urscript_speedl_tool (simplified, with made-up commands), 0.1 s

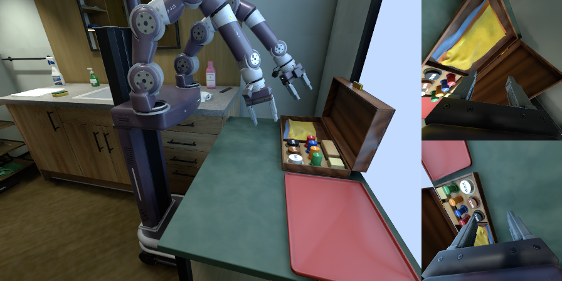R 197 284 721, 31 95 -10, -89 33 32, 67. L 411 235 916, 54 82 -17, 80 -45 39, 66. Base. Camera 431, -2 45 89, 100 4 0

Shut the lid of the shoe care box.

right: speedl(in_tool([0.139, 0.053, -0.035, -0.13, 0.02, 0.08]), a=5)
right: rq_move(68)
left: speedl(in_tool([-0.132, 0.034, -0.004, -0.09, -0.09, -0.60]), a=5)
left: rq_move(68)
set_base([0.000, 0.000, 0.00])
